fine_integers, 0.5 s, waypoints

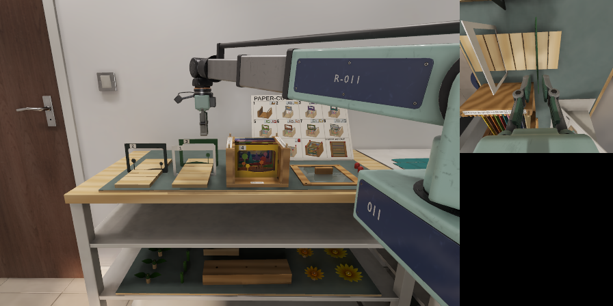R 458 -665 950, 0 0 -100, -3 -100 0, 21. Base. Camera 371 268 1108, -1 -97 -25, -100 1 -1
45834,-66486,94999,-31394,497,6,2100,0,0,0

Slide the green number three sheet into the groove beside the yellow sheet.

45772,-66444,92505,-31395,498,7,2100,-19,-2,1
